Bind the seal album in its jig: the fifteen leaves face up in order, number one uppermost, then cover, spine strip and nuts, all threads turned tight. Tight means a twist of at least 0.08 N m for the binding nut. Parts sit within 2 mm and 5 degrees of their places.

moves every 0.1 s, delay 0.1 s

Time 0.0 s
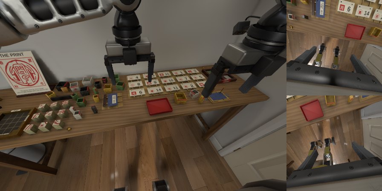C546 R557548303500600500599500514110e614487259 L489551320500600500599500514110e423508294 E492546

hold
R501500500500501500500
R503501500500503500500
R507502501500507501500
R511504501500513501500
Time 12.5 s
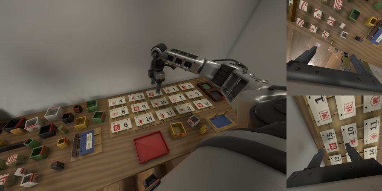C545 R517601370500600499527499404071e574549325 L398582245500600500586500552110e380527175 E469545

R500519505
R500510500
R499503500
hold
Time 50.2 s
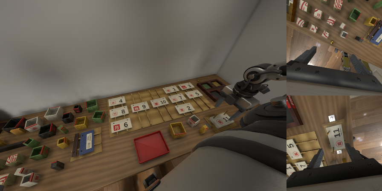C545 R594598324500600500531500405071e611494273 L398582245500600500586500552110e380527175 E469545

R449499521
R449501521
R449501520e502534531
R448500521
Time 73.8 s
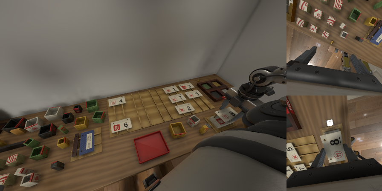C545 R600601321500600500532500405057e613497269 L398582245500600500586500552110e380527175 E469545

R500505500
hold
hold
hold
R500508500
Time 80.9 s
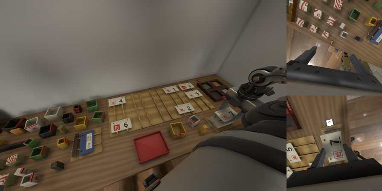C545 R600601321500600500531500405057e612497270 L398582245500600500586500552110e380527175 E469545

hold
hold
hold
R500512500
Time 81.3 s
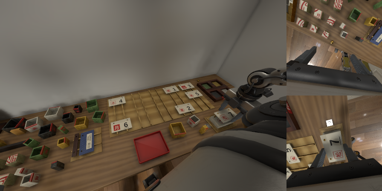C545 R600602321500600500531500405057e613498270 L398582245500600500586500552110e381527175 E469545

R500523500
R500520501
R500508501500500500514
R500501499
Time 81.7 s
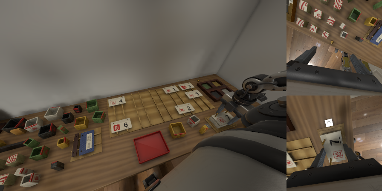C545 R600609321500600500531500405062e613501274 L398582245500600500586500552110e380527175 E469545

R500500499
hold
R500498500
R500487500
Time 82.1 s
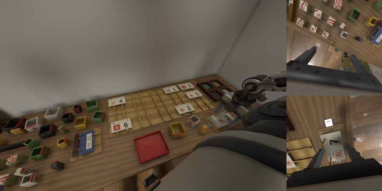C545 R600609321500600500531500405071e613501274 L398582245500600500586500552110e380527175 E469545

R497475500
R481471499
R463475498
R450486498e499499506
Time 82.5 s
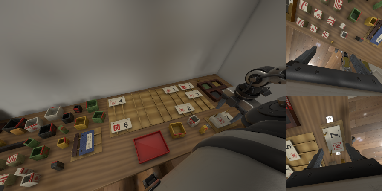C545 R595599321500600500531500405071e612497270 L398582245500600500586500552110e380527175 E469545

R445496497e501508516
R442500497e502515524
R442500497
R442500497
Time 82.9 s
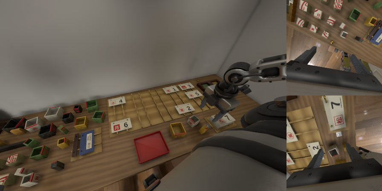C545 R568597320500600500531500405071e612502280 L398582245500600500586500552110e380527175 E469545

R442501497
R442501497
R443500497
R442500497
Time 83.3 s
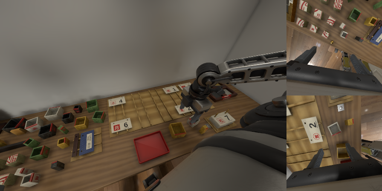C545 R547597318501600500531500405071e611515293 L398582245500600500586500551110e380527175 E469545

R442500498500501501500
R442501497
R442500497e445555537
R441500496500500500500e439543534
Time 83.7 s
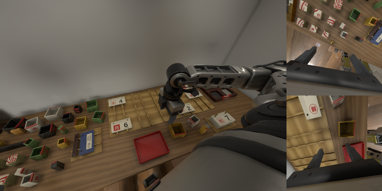C545 R522597317500600500530500405071e597542311 L398582245500600500586500552110e380527175 E469545

R441500496
R442500496e436521523
R442501496500500500500e440504522
R442502497e440496518
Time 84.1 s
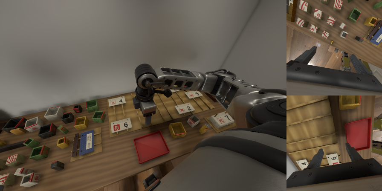C545 R497597316500600500530500405071e571556324 L398582245500600500586500552110e380527175 E469545

R443504497
R450512497
R461521497
R478523499
